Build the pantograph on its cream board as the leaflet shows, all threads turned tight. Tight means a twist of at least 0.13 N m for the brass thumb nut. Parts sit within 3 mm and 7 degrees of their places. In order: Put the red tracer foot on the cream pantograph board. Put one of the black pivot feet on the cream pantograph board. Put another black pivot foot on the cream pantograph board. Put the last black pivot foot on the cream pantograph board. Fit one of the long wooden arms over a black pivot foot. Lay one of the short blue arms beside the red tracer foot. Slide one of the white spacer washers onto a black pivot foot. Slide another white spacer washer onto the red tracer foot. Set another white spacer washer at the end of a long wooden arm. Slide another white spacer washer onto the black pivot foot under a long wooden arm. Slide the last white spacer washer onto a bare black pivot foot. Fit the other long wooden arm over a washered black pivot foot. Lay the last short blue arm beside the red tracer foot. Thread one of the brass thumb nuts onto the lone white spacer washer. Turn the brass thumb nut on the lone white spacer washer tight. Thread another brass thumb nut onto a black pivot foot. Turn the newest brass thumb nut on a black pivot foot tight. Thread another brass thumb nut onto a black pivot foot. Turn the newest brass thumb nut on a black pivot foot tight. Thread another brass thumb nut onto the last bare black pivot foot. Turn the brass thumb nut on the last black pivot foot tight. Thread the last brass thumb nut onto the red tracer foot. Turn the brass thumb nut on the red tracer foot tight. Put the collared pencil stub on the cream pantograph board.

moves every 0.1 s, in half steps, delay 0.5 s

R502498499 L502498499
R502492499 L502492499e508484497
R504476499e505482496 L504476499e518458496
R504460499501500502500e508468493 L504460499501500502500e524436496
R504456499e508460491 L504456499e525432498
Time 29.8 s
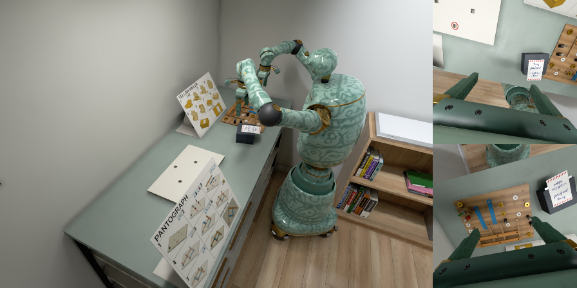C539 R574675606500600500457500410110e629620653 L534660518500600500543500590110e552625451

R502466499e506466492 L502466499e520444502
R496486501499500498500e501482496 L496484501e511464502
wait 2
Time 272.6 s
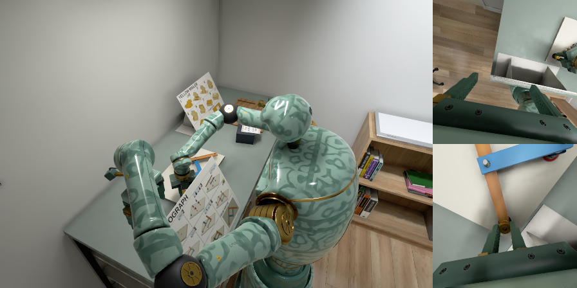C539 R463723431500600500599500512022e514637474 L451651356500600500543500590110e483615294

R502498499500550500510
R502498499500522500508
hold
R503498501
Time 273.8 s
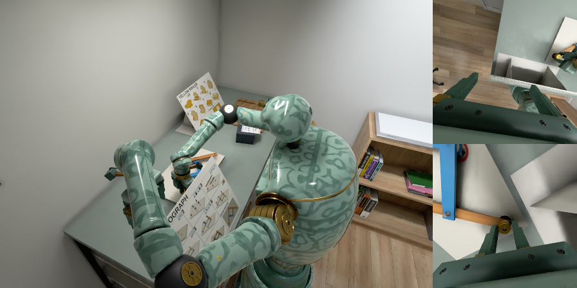C539 R463723431500600500584500447030e514638474 L451651356500600500543500590110e483615294

R500500500500392500500
R502498499500390500500
R502498499500390500500
R500498500500392500500
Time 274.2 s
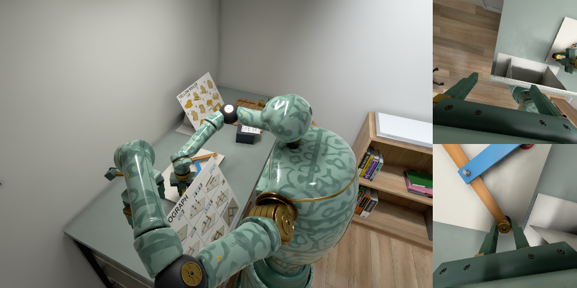C539 R463723431500600500598500522030e514637474 L451651356500600500543500590110e483615294

R501500502500392500500
R501500502498392501500
R500498500498394501500
R502498499500392500500
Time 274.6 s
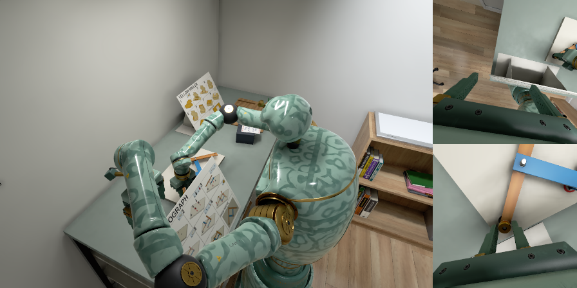C539 R464723431500600500553500585030e513637474 L451651356500600500543500590110e483615294

R502498499501390502500
R502500499501392502500
R500500500500392500500
R500498500500392500500
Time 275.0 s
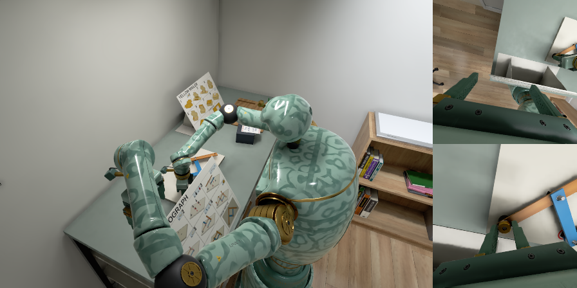C539 R463723431500600500479500598030e514637474 L451651356500600500543500590110e483615294

R500498500500398500500
R500498500500436500500
R502500499500474500500
R502500499
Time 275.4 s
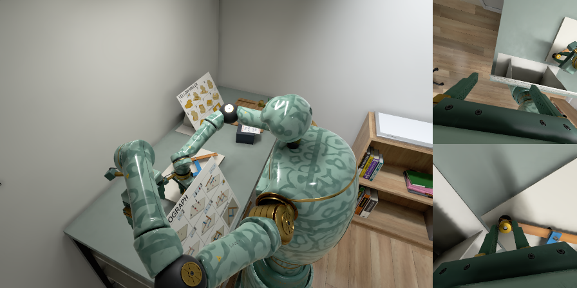C539 R463723431500600500416500554030e514637473 L451651356500600500543500590110e483615294

R502500499500500500486
hold
hold
hold
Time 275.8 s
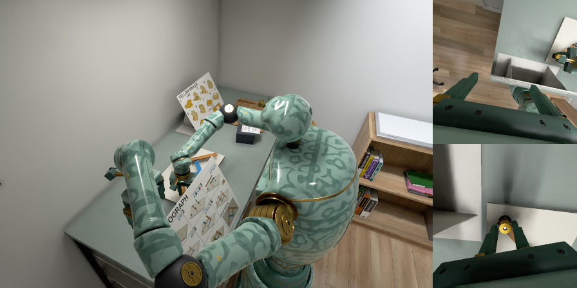C539 R463723431500600500400500508030e514637473 L451651356500600500543500590110e483615294

R502498499500500500492
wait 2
R502498499500544500500
R502498499500586500500
R502498499500604500500
R502498499500606500500e499498498
R502498499500606500500
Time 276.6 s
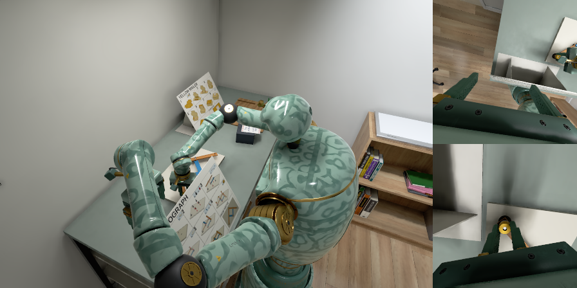C539 R463723431500600500400500508022e514637473 L451651356500600500543500590110e483615294

R502498499500606500500
R502498499500606500500
R502498499500606500500
R502498499500606500500
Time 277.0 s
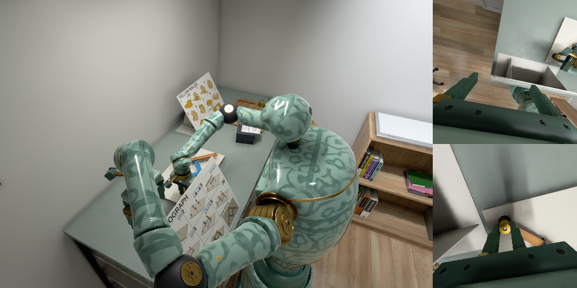C539 R463723431500600500421500561022e513637473 L451651356500600500543500590110e483615294

R502498499500606500500
R502498499500606500500e499498498
R502498499500606500500
R502498499500606500500
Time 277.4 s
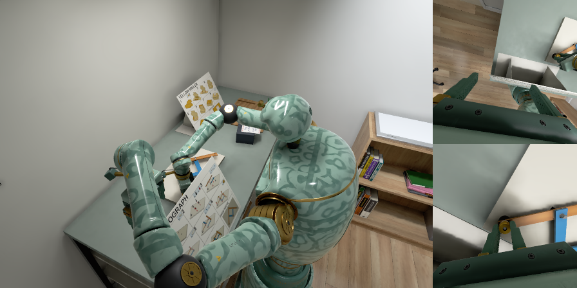C539 R463723431500600500486500599022e513637473 L451651356500600500543500590110e483615294

R502498499500604500500
R502498499500606500500
R502498499500606500500
R502498499500606500500
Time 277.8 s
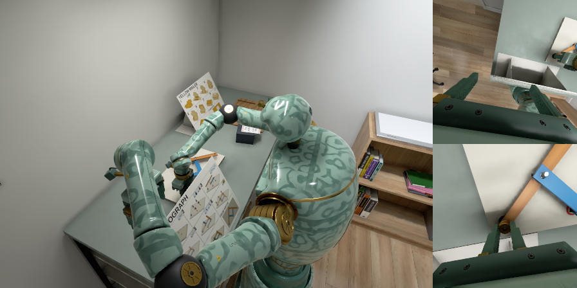C539 R463723431500600500559500581022e513637473 L451651356500600500543500590110e483615294

R502498499500602500500
R502498499500580500500
R502498499500550500490
R502500499500524500490
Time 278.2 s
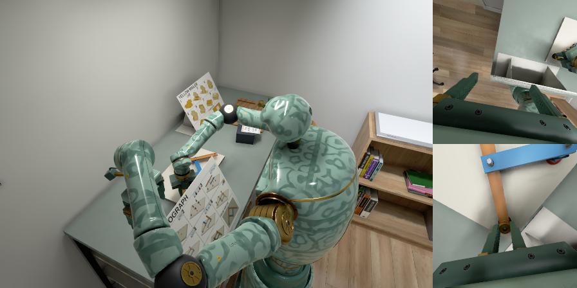C539 R463723431500600500598500518022e513637474 L451651356500600500543500590110e483615294

R502500499500510500490
hold
hold
hold
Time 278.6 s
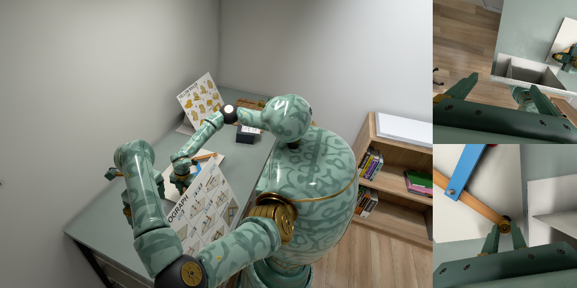C539 R463723431500600500590500457024e514638474 L451651356500600500543500590110e483615294

hold
R503500501500500500510
R503500501500500500508
hold
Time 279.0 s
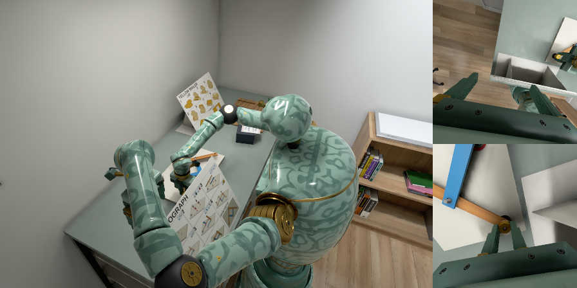C539 R463723431500600500587500451024e514638474 L451651356500600500543500590110e483615294

R500498500
R500490500
R500476500
R499452517500496500500
R498426543500490500500
R500410570500482500500
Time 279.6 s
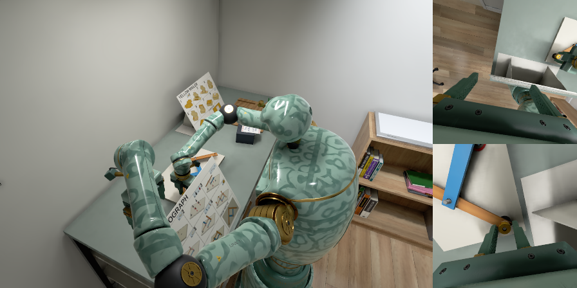C539 R464723431500600500587500451032e514638474 L451651356500600500543500590110e483615294

R507410589500474500500
R517412595500468500500e548434562
R533410592500466500500
R546408586500464500500
